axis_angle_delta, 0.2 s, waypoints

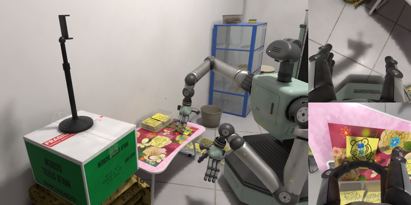R 455 -350 300, 12 3 -99, 57 82 9, 0, tips 0 -9 128, 23 86 142, 0 4 130, -23 82 143. L 458 58 255, 42 0 -91, 0 -100 0, 126, tips 0 76 145, 23 -74 147, 0 -74 147, -23 -74 147. Camera 844 992 1021, -13 -92 -37, -99 15 -3

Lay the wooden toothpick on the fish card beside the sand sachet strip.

right position: 2.4 1.0 -1.2; rotation: 0.10 -0.28 -0.95 8.9; thumb: 0.0 0.2 -0.2; index: 0.0 0.6 -0.4; middle: 0.0 -0.4 -0.3; ring: 0.0 0.0 0.0
left position: 0.0 0.0 0.0
